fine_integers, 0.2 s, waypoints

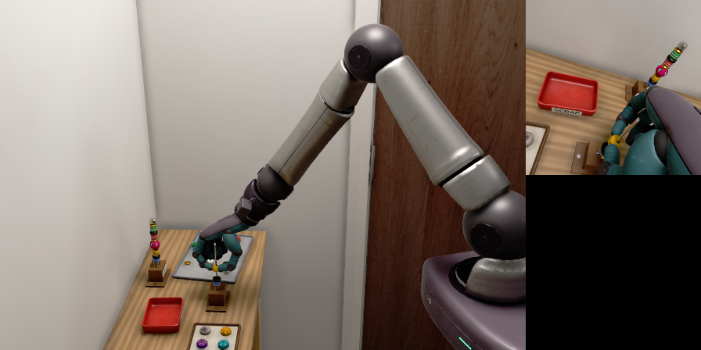R 462 -373 78, 15 22 -96, 83 -56 0, 3, tips 18 33 106, 18 59 108, 7 44 68, -10 41 61, -21 40 55. Base. Camera 655 788 829, -23 -88 -41, -97 26 -2
46246,-37271,7775,-26416,-14029,-3541,337,1773,3307,10601,1817,5903,10802,666,4382,6835,-990,4114,6059,-2142,4049,5471,0,0,0

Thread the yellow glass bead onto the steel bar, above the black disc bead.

46224,-37267,6210,-26246,-13961,-3916,144,1769,3316,10535,1876,5633,10645,661,4381,6852,-999,4127,6047,-2107,4049,5459,-3,3,0
